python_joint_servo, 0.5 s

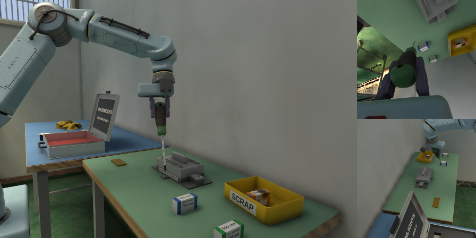R joints -20 28 -48 89 -18 82 62, 537 -154 216, -8 -25 -96, 94 -35 2, 31. Torso joints 430. Base. Camera 192 -733 278, 56 82 -12, 83 -56 1
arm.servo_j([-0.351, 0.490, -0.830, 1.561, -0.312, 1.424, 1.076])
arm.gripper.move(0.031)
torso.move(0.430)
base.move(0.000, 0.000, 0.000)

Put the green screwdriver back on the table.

arm.servo_j([-0.596, 0.568, -0.924, 1.903, -0.461, 0.943, 1.358])
arm.gripper.move(0.022)
